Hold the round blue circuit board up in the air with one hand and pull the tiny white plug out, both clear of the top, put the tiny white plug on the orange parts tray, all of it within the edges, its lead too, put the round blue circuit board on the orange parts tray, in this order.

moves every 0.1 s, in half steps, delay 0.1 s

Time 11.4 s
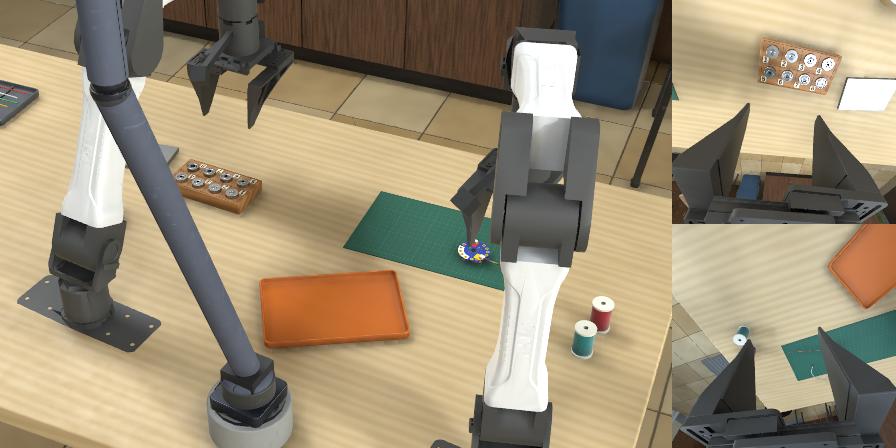C537 R553715516499600497413500549075 L462723604499600497413501550075

hold
R499502503500506504500 L513502501501506497500
R499506509500516511500 L534504503503516492500
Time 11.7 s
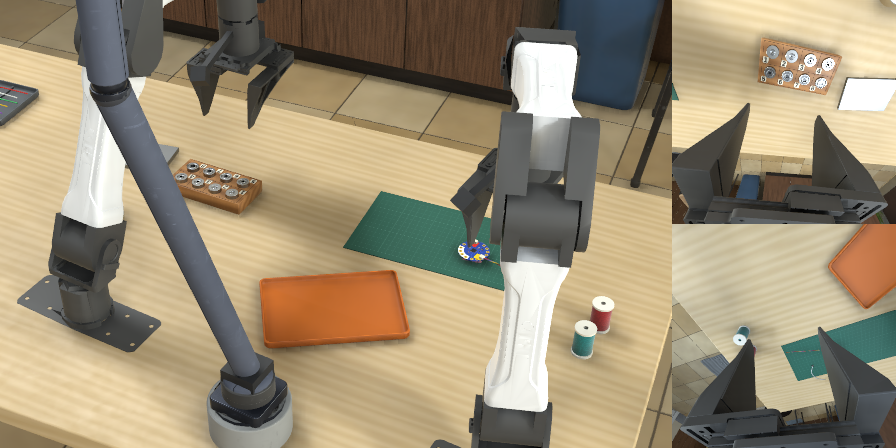C537 R553716516498600498414500550075 L463723604499600497414501551075

R497510514499532518500 L563510506504530488500
R495512519495546526500 L594516507505544481500
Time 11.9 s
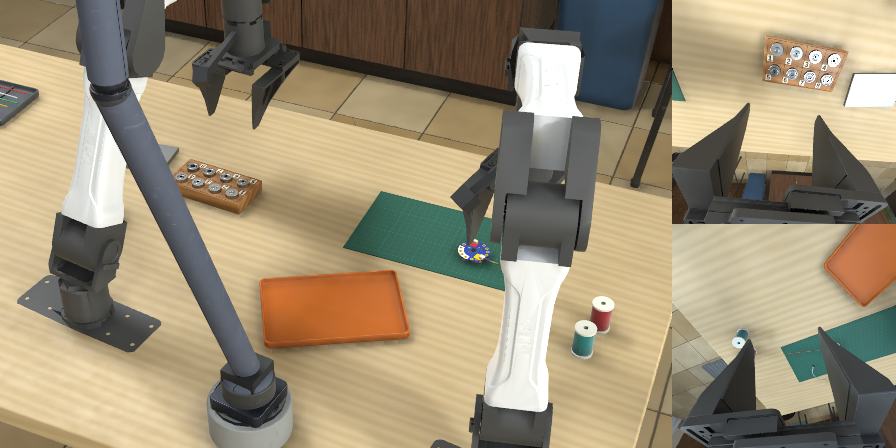C537 R553716517495600498416497555075 L466723604502600498417502555075

R496514521492554534500 L615518500504552479500
R497512525491556536500 L620516491505554476500
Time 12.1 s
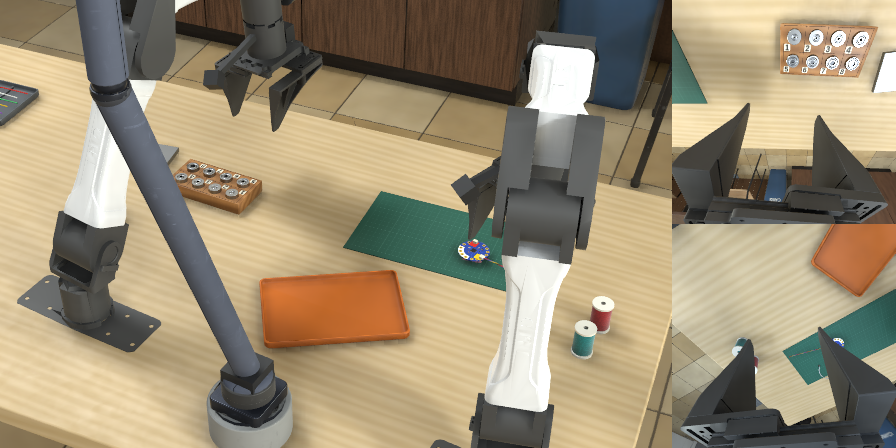C537 R552717519486599498427491568075 L475724605508600499426507567075

R501510528491558536500 L621514484505556476500
R504506531491558536500 L623514477505556476500
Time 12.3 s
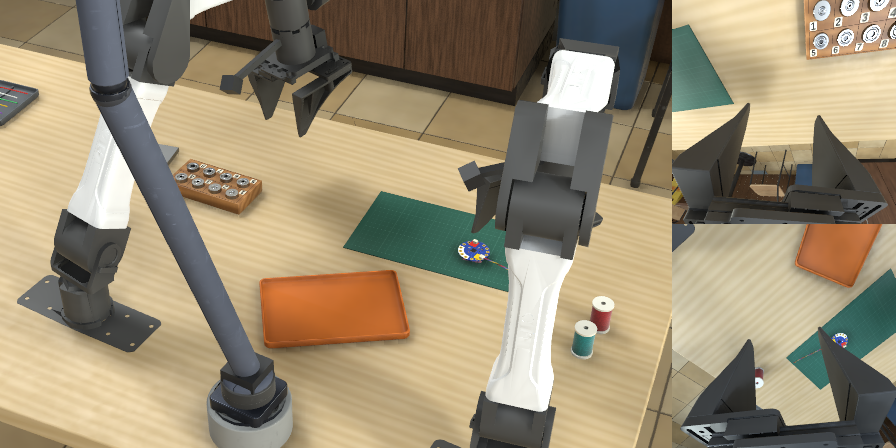C537 R552718521474596499442485580075 L487726604515599498440510579075

R510502530491558536500 L621514469505556476500
R517500530491558536500 L618516462505556476500
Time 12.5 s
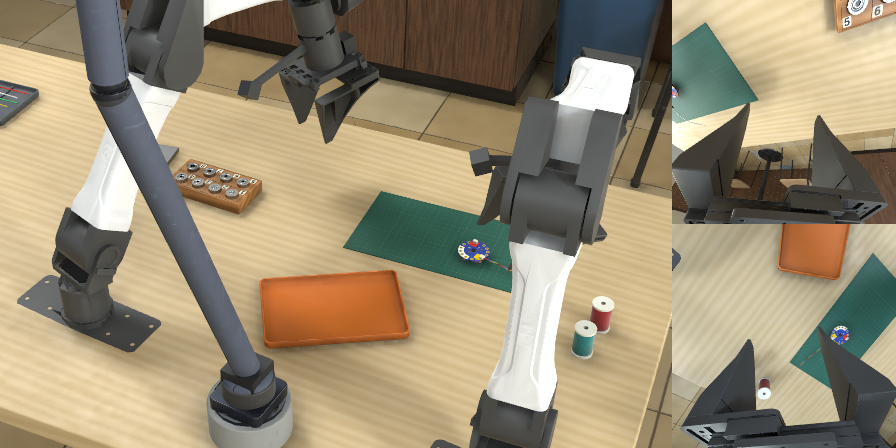C537 R553718524463593502460482590075 L498727602522597497457513589075

R520496528491556536500 L613516453504556479500
R525494529490556539500 L610516446504556479500
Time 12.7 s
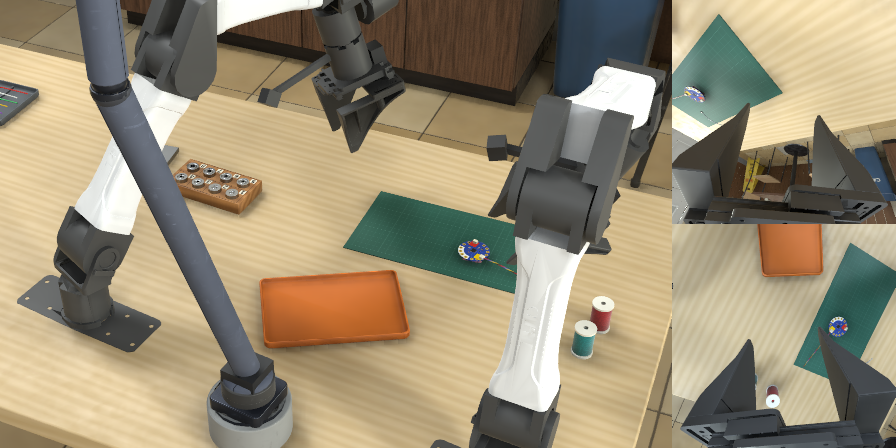C537 R554718527453588508480481596075 L508728598529596494475514596075

R534492529490556539500 L607514439505554476500
R541490531491556541500 L604512433505554476500
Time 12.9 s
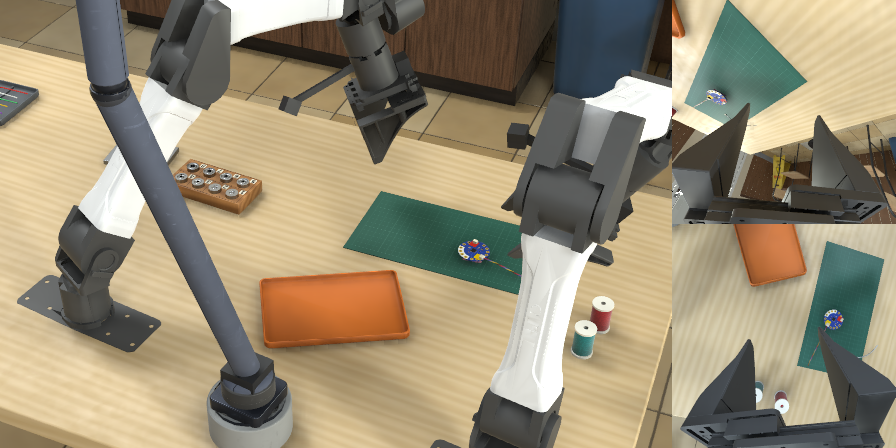C537 R557717530445582515500483598075 L518729593533594489493514599075

R543490530492552538500 L602512427505552476500
R541492526492544534500 L598516423503552477500
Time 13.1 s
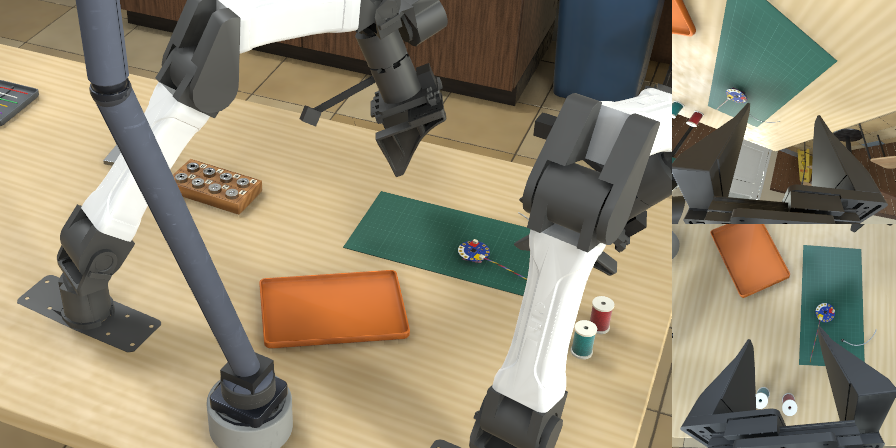C537 R561716533438575523520487597075 L528730586538591485511511599075

R532494519494532526500 L591522417503550477500
R522496512497522519500 L588528416503550477500
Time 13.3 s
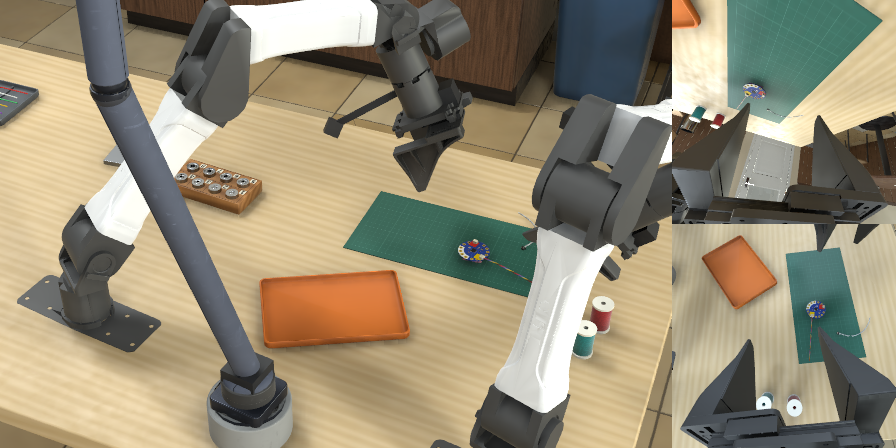C537 R564715535434569530534492594075 L537732579542588479529509595075

R512498508498514512500 L578530418504544479500
R506500504 L564534424501538482500
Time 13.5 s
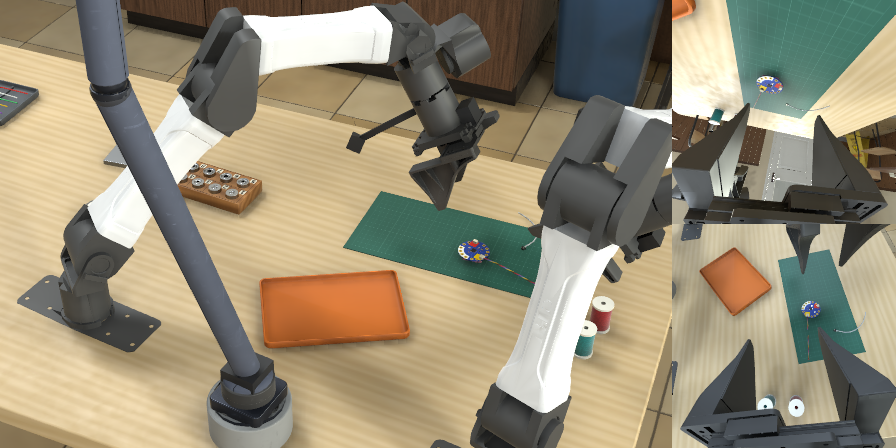C537 R566715536433566534540494591075 L545734571545585473544505590075

L544530443501528487500
L525528466501518493500
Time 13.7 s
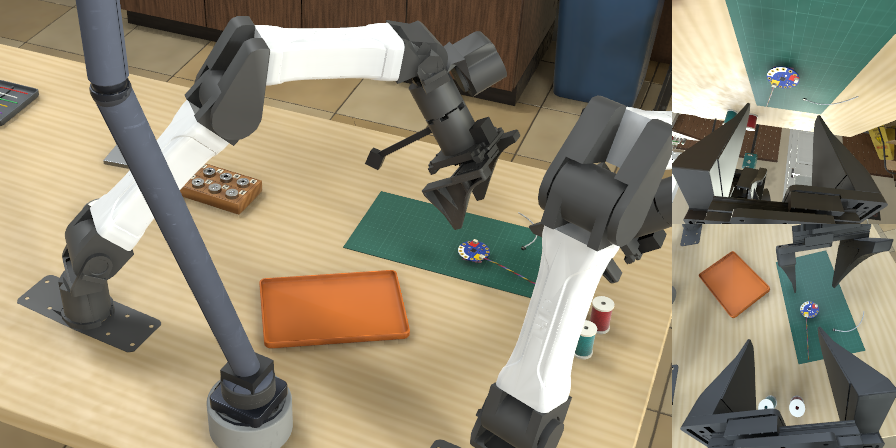C537 R566715536433566534541495591075 L550737564547583469554501584075

L511524480
hold
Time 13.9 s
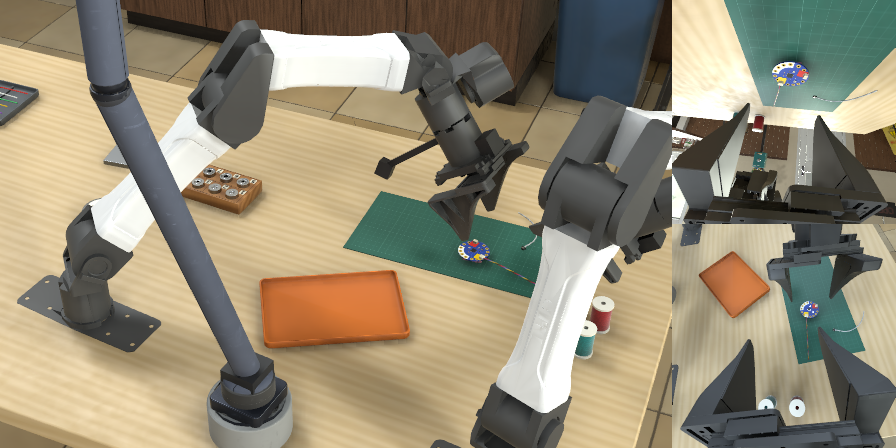C537 R566715536433566534541495591075 L552738562547582468558499582075

L501512497498502501500
hold
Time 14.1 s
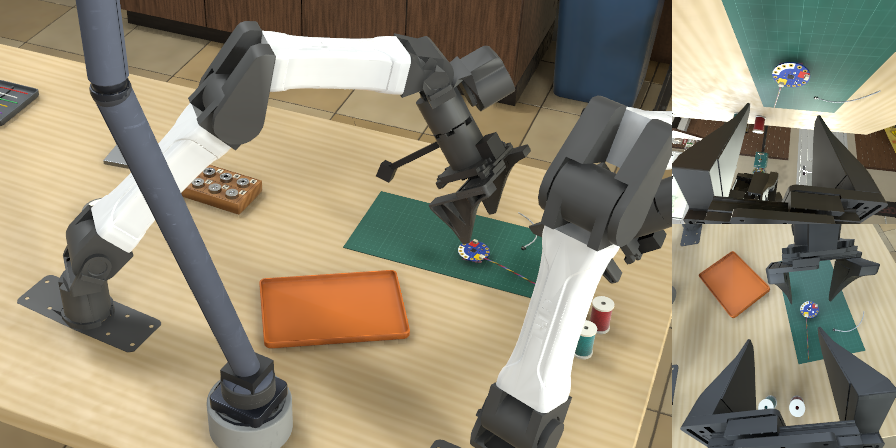C537 R566715536433566534541495591075 L553739562547582467558499581075

L500510496498502501485
L499512498
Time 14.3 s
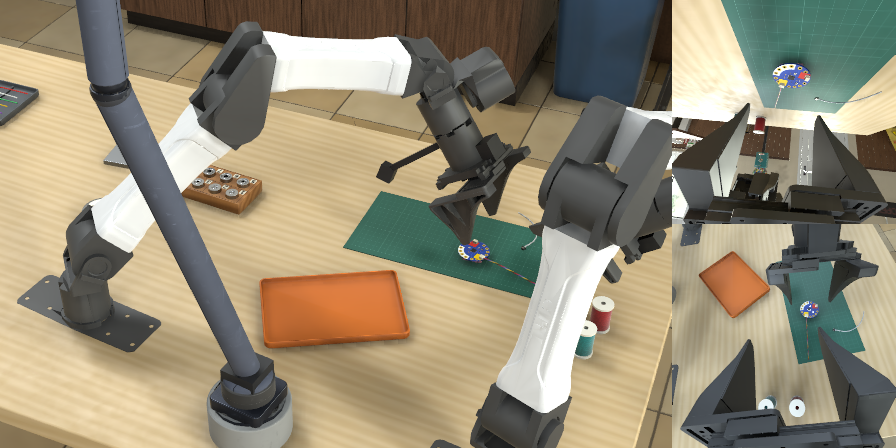C537 R566715536433566534541495591075 L553739562547582467558499581075

L499520498
L497530499497504503500
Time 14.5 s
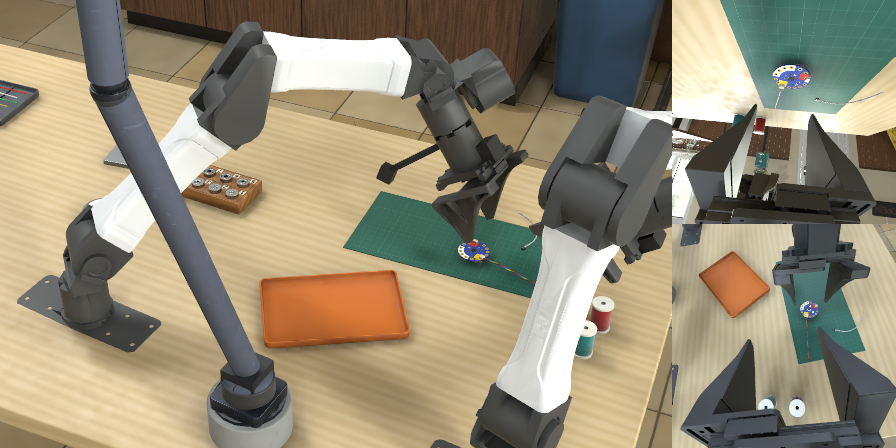C537 R566715536433566534541495591075 L553740562547582467558499581060

L496538502497506503500
L495542504497506503500
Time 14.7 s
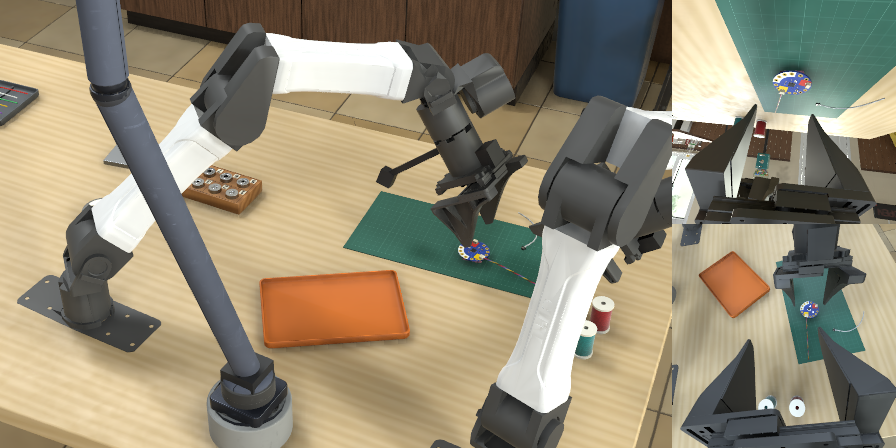C537 R566715536433566534541495591075 L552742561546582466560500580060

L498542505498506501500
L500542504498506501500
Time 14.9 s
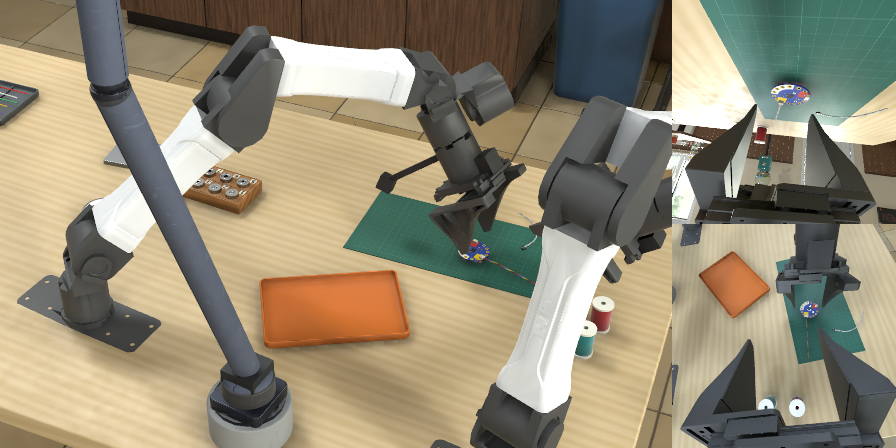C537 R566715536433566534541495591075 L552746562544582464561501579060

L497538503
L497530503499502503500
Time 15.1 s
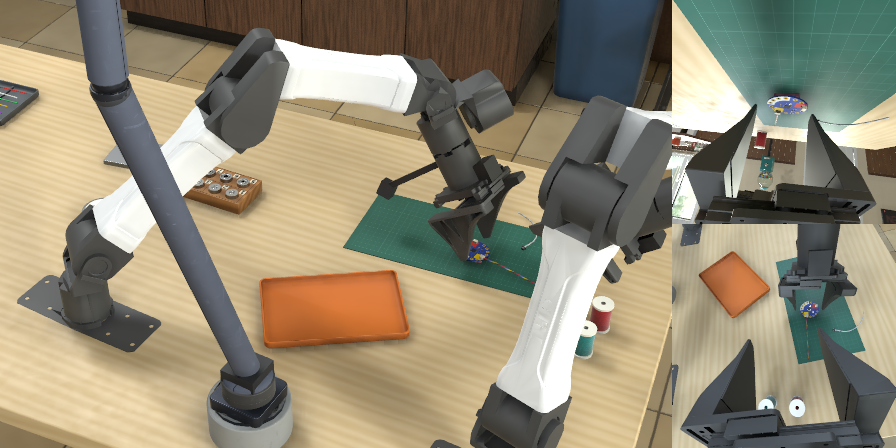C537 R566715536433566534541495591075 L552749562544582463562501578060

L499524503
L501518502
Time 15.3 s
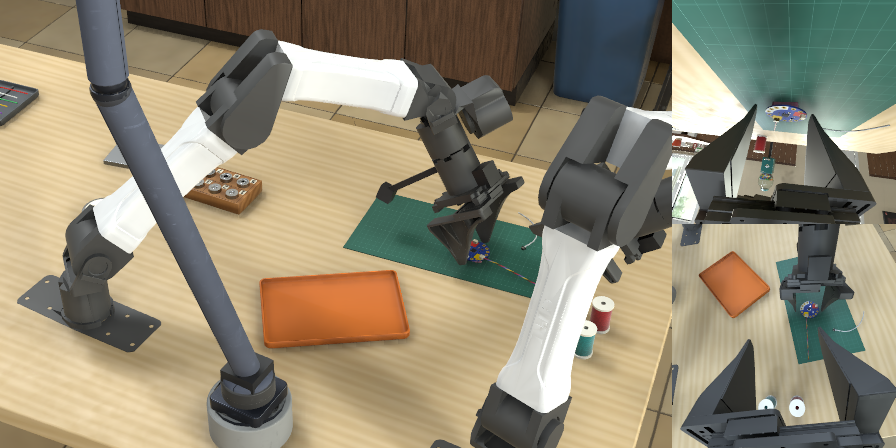C537 R566715536433566534541495591075 L552751562543582463563502578060

hold
hold
R503502501501502502460 L501512502498502501460
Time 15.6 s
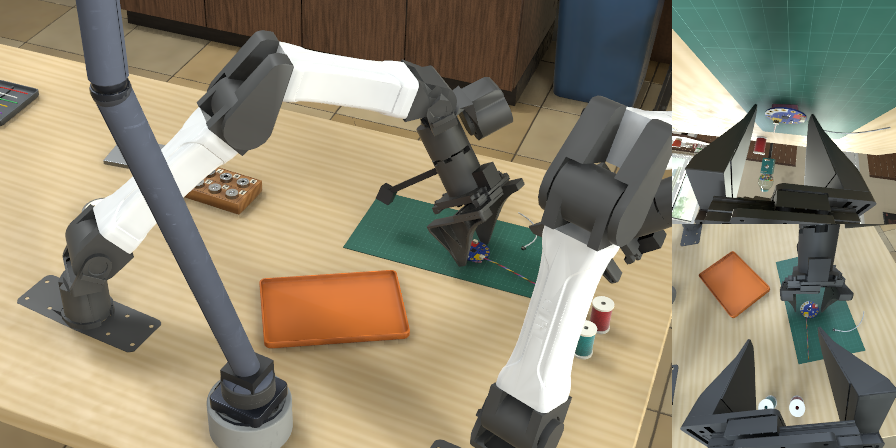C537 R566715536433566534541495591075 L552751562543582463563502578060

R503502501501502502460 L501512502498502501460
R500502500499500503460 L500512500498500501460
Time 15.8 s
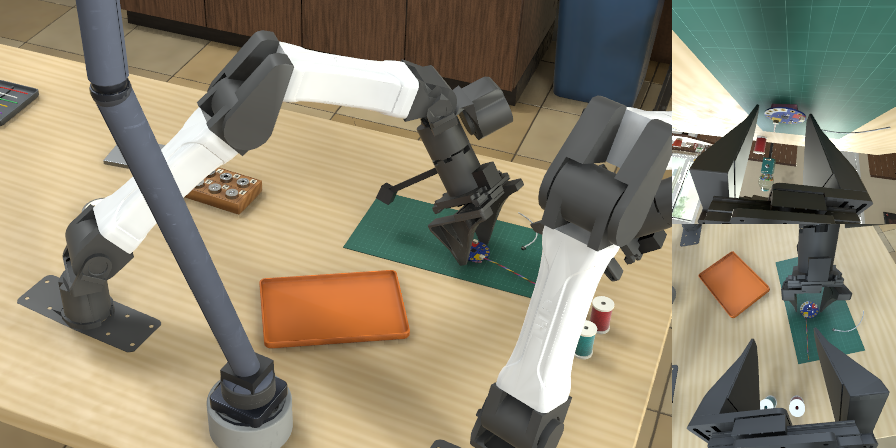C537 R567715536433566535542494591045 L552751563543582463563502578044

R500502500498500501471 L497512497499500503490
L496514500499500503490
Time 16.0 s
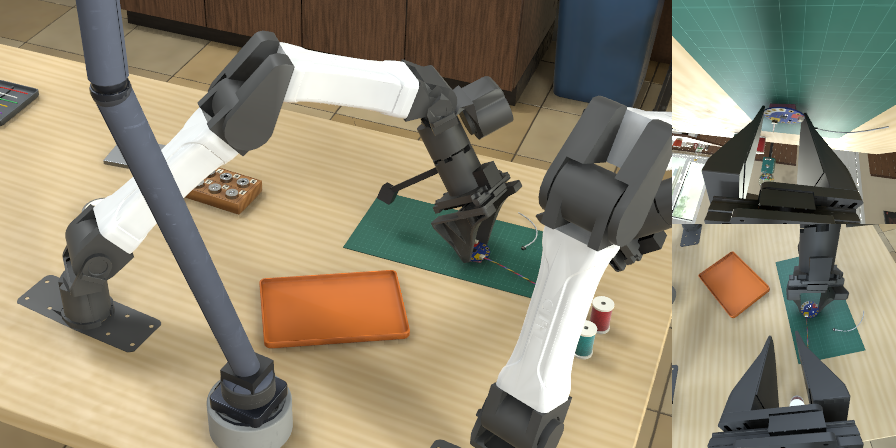C537 R566715536433565534541495591017 L552751563543582463563501578043

L496512502499500503490
R503500501 L497510497
L496498502
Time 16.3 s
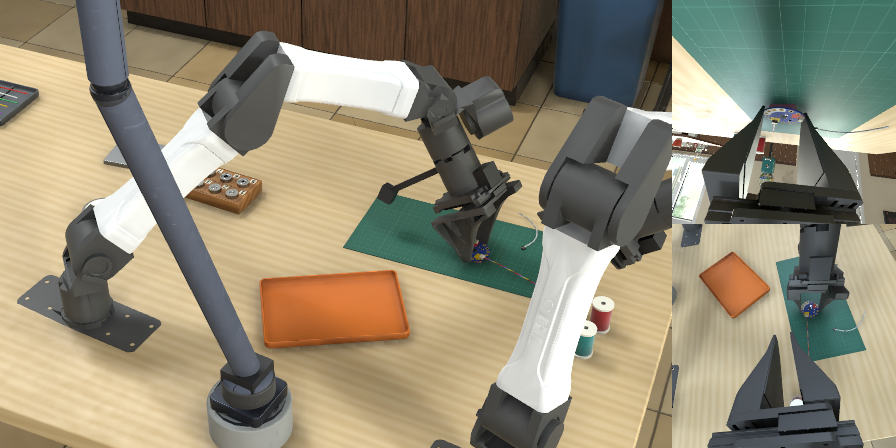C537 R566715536433566534541495591016 L552751563543582463563501577043

R500500504 L496480500
R491504515 L497454499498496501500
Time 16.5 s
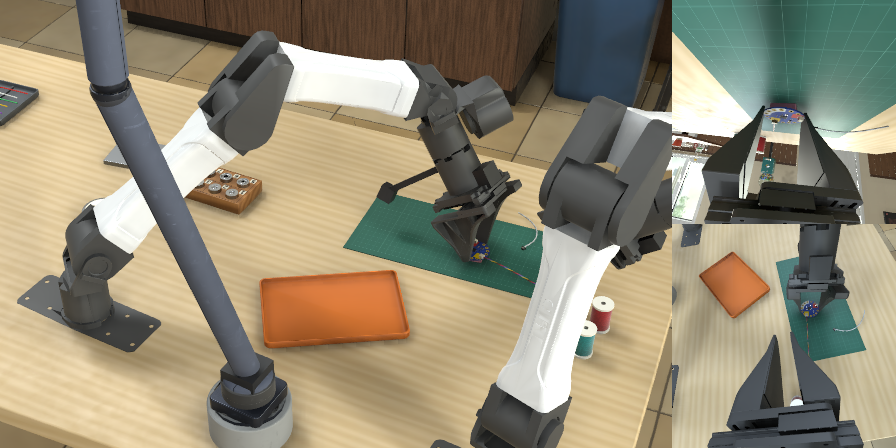C537 R566715536433565534541495591016 L552750563543582463563502578043

R479508528498498501500 L496432495498488496500
R459512543496496502500 L489410485498476490500
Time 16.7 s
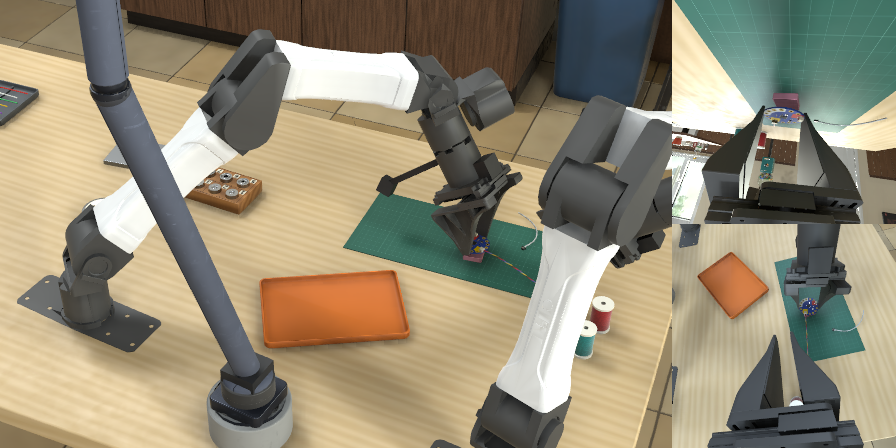C537 R566715538433566534542495591016 L552746562543582463562503579043

R445514551494496502500 L481398480496468486500
R443514550494496502500 L480412473496470486500
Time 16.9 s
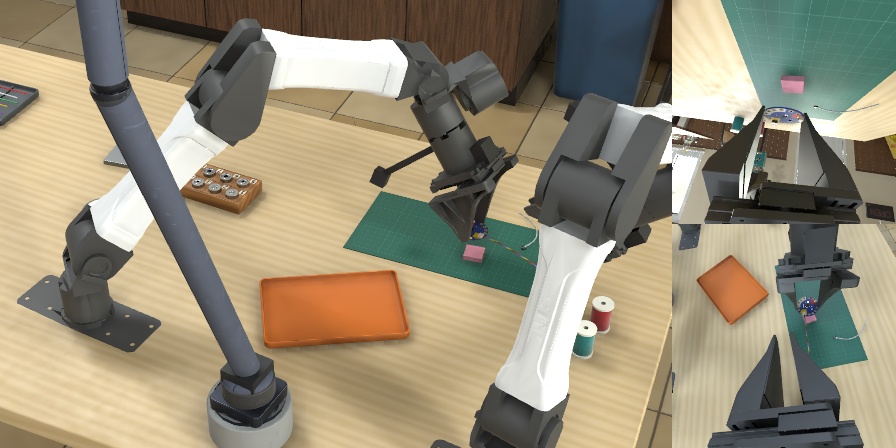C537 R561716542432566532540497592016 L550738561549581466555502584043

R447512539495496504500 L480434473497476488500
R461510525 L483464481497484493500
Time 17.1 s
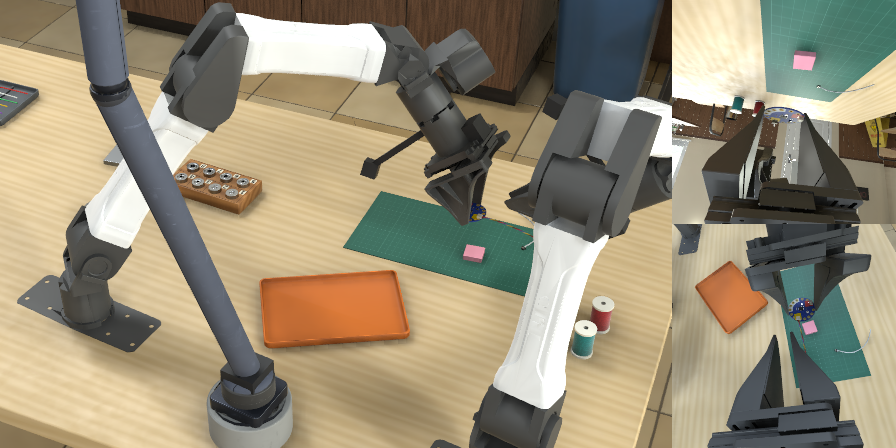C537 R556718546431566530539498592016 L549730559556577471546500589043

R474506515 L486482486497490497500
R486504508
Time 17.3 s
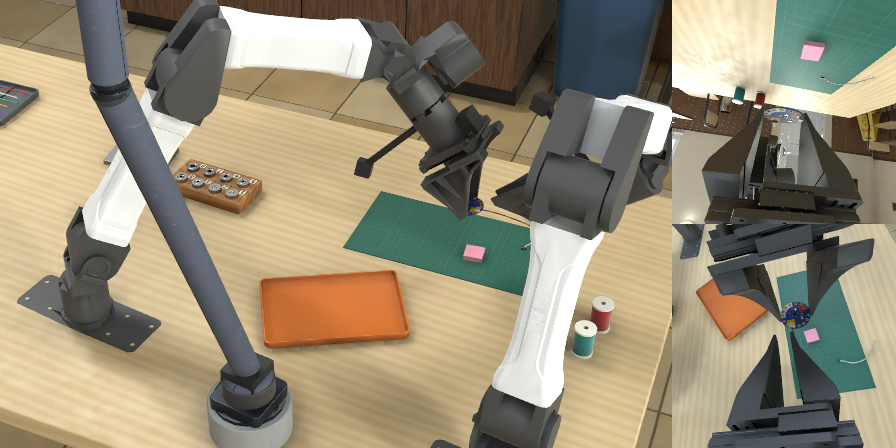C537 R553718548431566529538499592016 L547727557559576472542500591043

R493500503
hold
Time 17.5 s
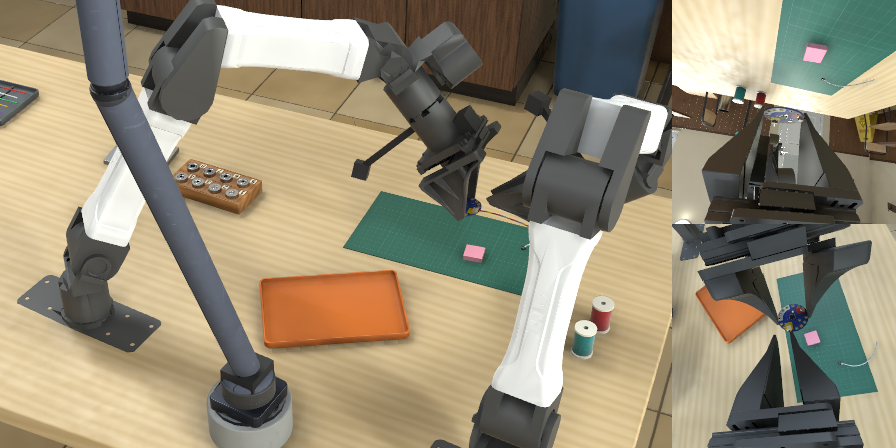C537 R552719549431566529538500592016 L547727557559576472541501591043

hold
R490504506501498502500
R480508510499496503500
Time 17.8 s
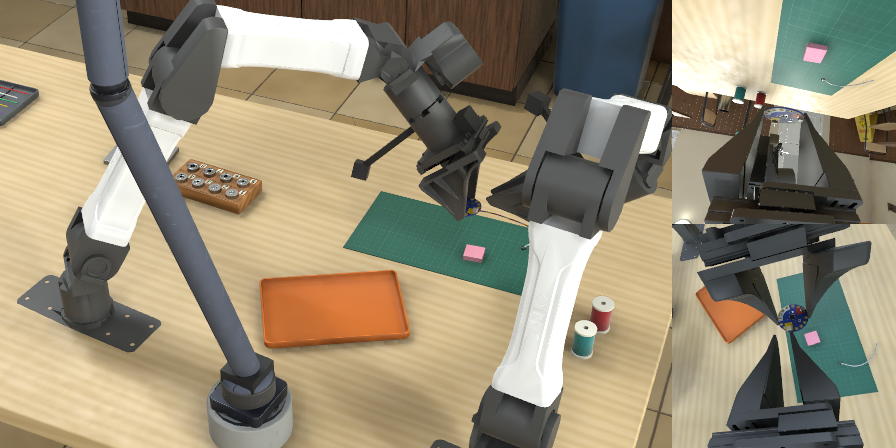C537 R552719549431566529538500592016 L547727557559576472541501591043

R476516514499494503500
R476522516499494503500
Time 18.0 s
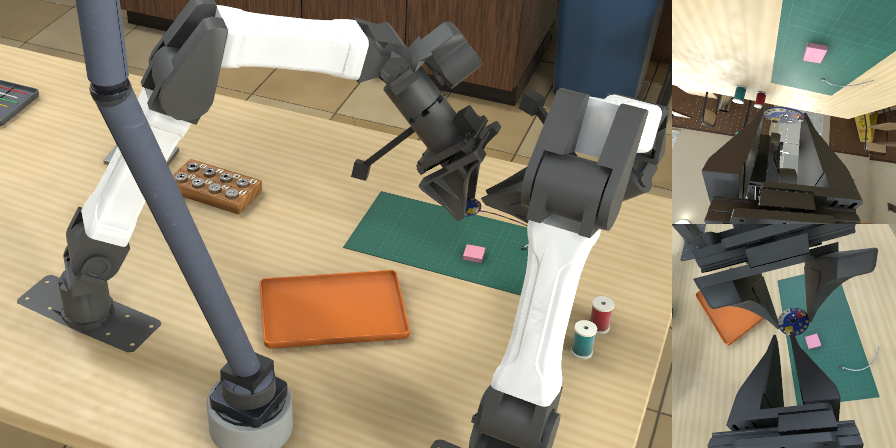C537 R550719550430566528537500593016 L547727557559576472541501591043

R483528516499496503500
R488530512498496501500
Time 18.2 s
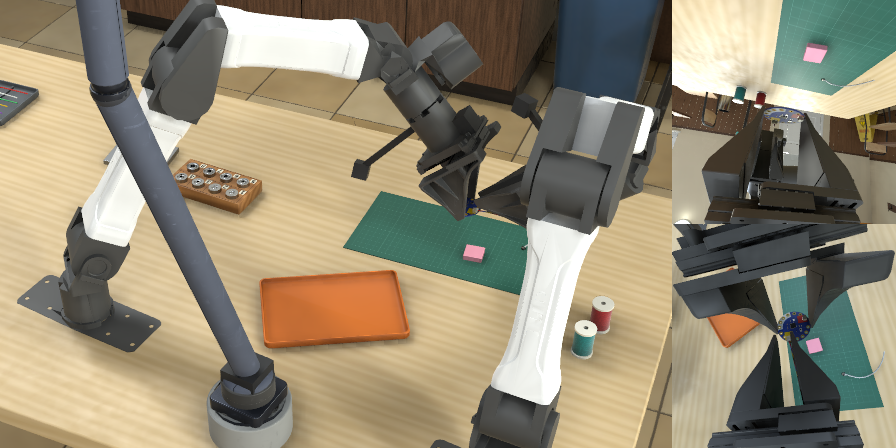C537 R548722551429566526535500594016 L547727557559576472541501591043

R492524506
R494516502
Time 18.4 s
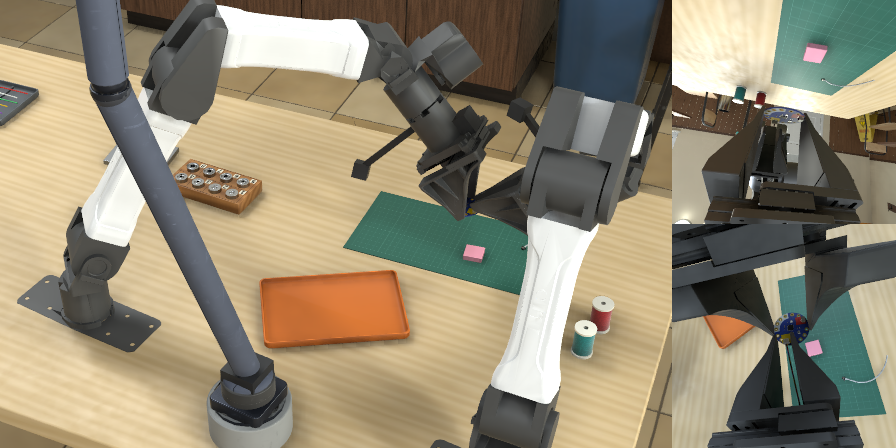C537 R547724553429566525534501594016 L547727557559576472541501591043

R498510501
R498508501
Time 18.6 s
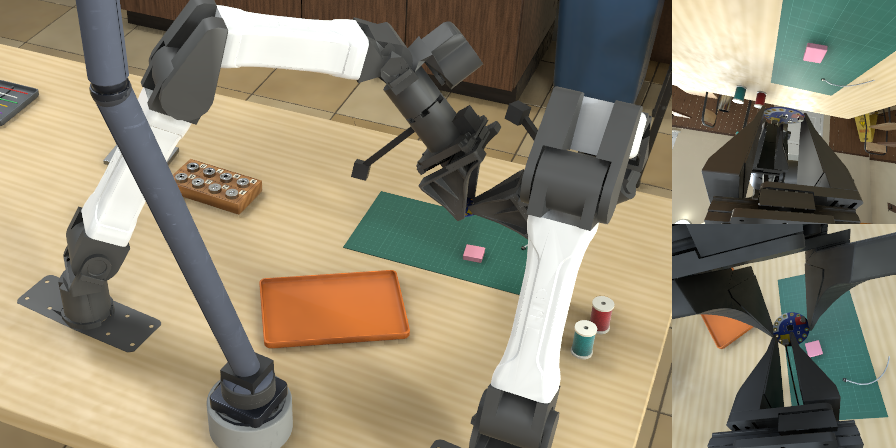C537 R547725553429566525534500594016 L547727557559576472541501591043

hold
hold
R497506499498500501497
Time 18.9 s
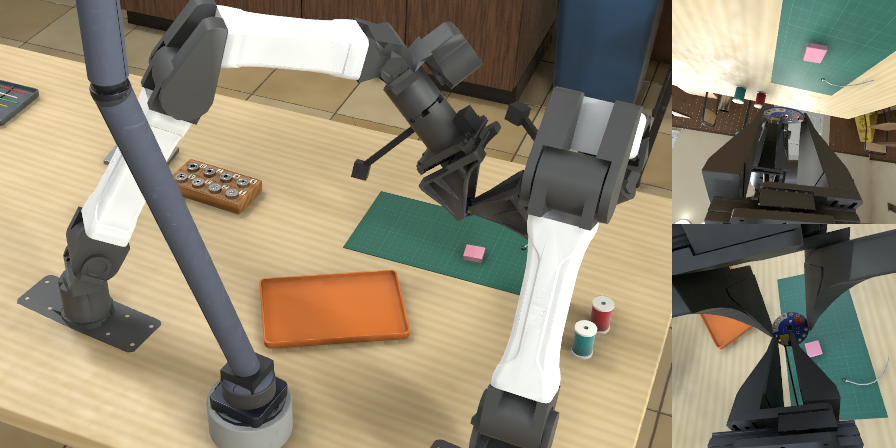C537 R547725553429566525534500594016 L547727557559576472541501591043

hold
R497506499498500501497
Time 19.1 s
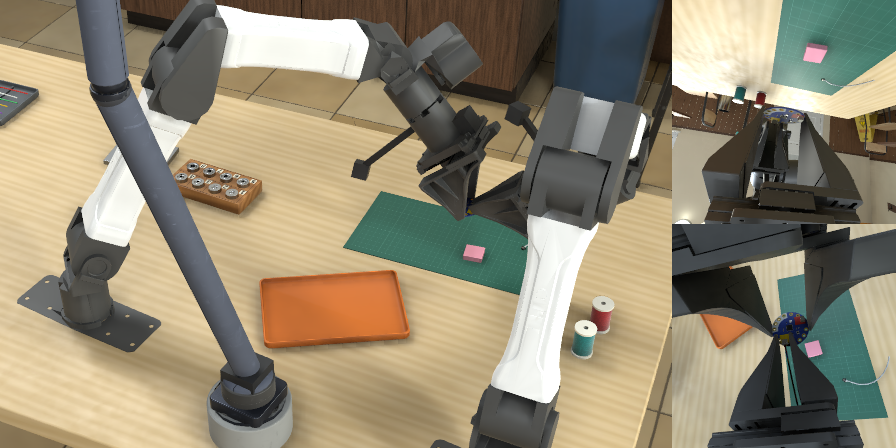C537 R547725553429566525534500594013 L547727557559576472541501591043

hold
R497506499498500501497
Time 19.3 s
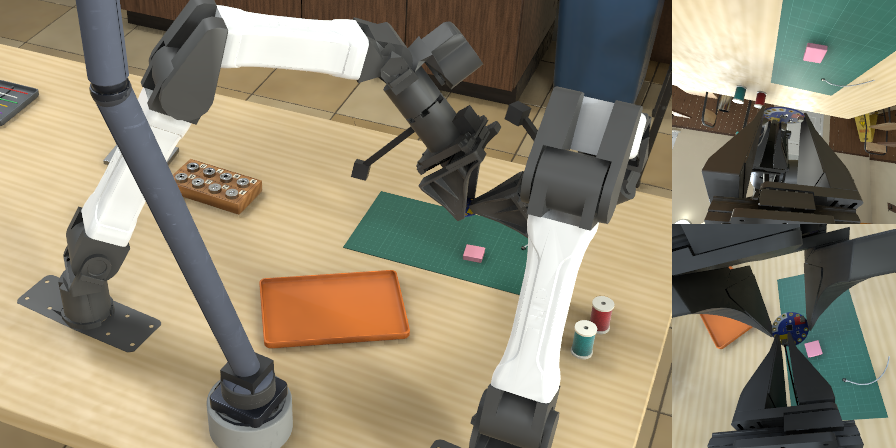C537 R547725553429566525534500594010 L547727557559576472541501591043

hold
L499492498
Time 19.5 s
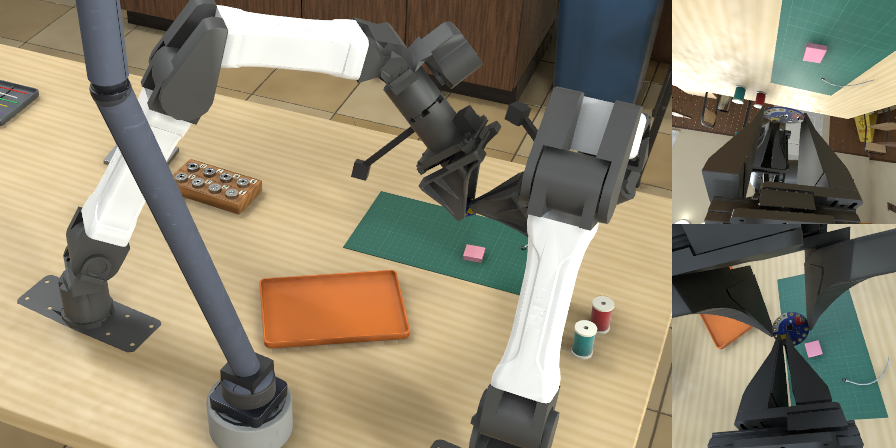C537 R547725553429566525534500594006 L547727557559576472541501591043

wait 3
R502506499 L492496501501498502500
R506506500 L484502504502496506500
R509506501499500498500 L478508505502496510500
R513506501498502496500 L472512510502494514500
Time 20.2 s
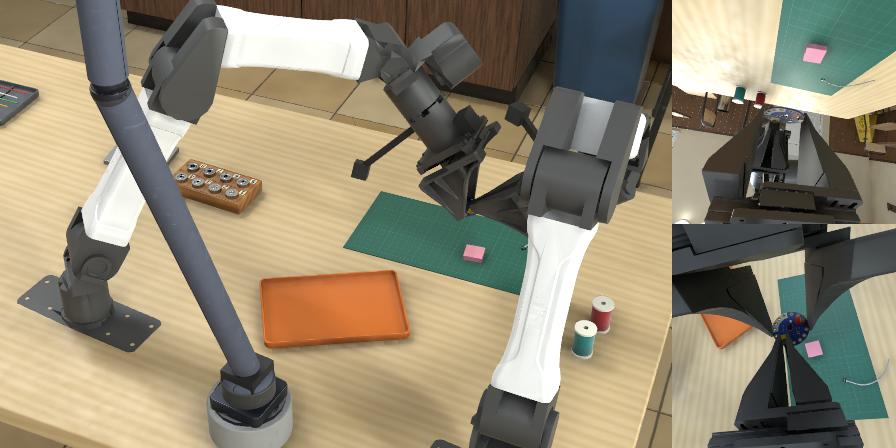C537 R547725553429566525534501594006 L546727557559576473540501591043

R518508501 L465514510502494516500
R522510502500504494500 L458520513502492521500
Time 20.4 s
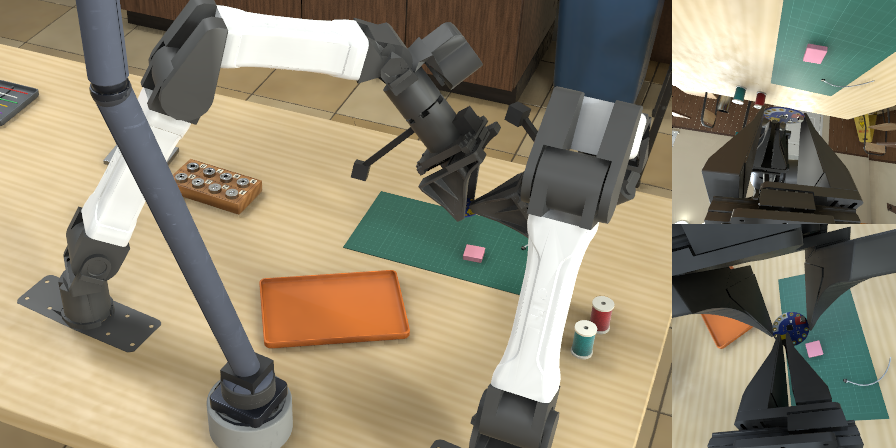C537 R547725552429566525534501594006 L546728557559577474540501592043

R524508501 L459522515500492522500
R518506501500502496500 L467520514501494517500
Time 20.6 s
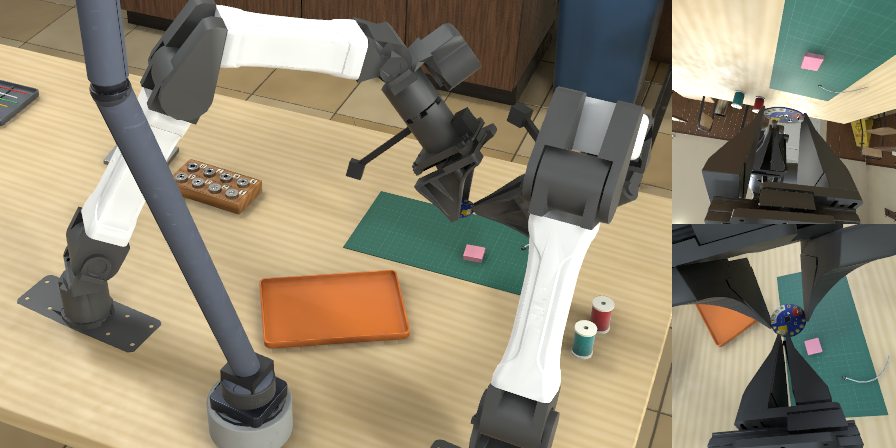C537 R549726552430567525535501594006 L544729558555580475538502592043

hold
R504502500 L493508503
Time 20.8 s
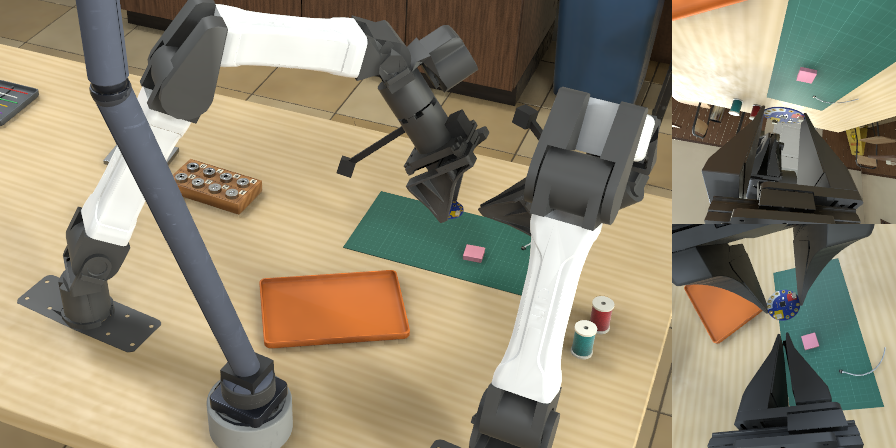C537 R551726552431567526535500593006 L540730560551583476536504593043

hold
hold
R501506493497494497500 L491498521500494504500
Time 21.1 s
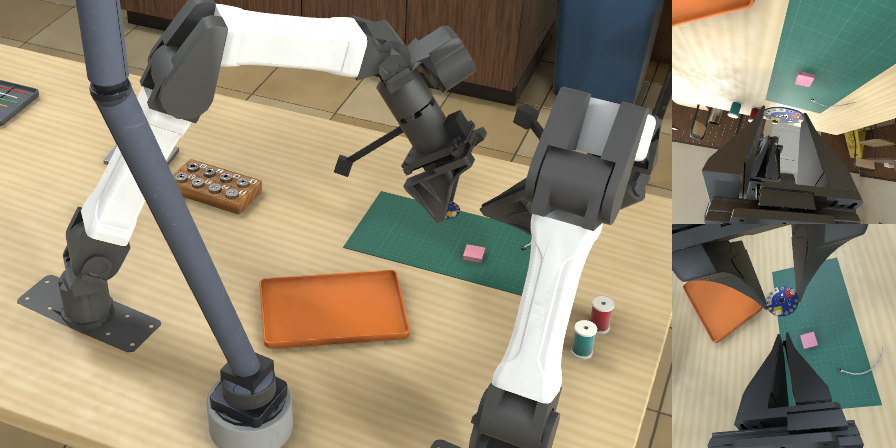C537 R551726553431567526535500593006 L540731560551583477536504593043

R493508488495488493500 L485486547500488504500
R457508490496480491500 L472478585501478502500
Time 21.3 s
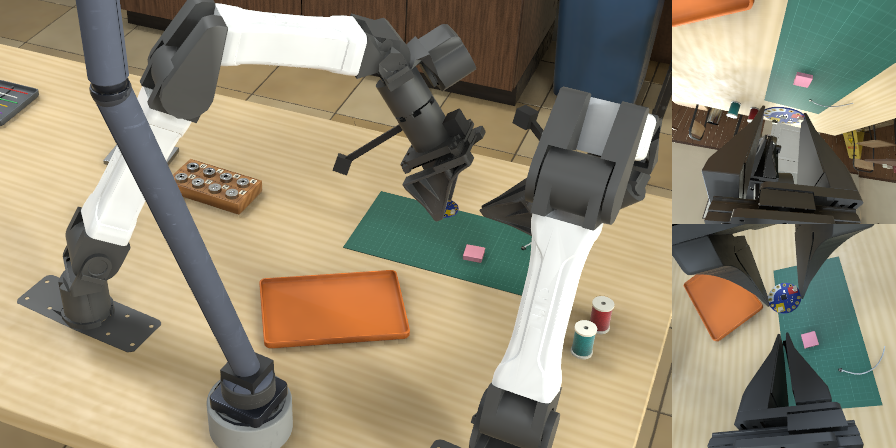C537 R550727552431568524533501594006 L539730562550584477534505594043

R411506494495474489500 L461476609500472500500
R380510493495470489500 L455484610500472500500
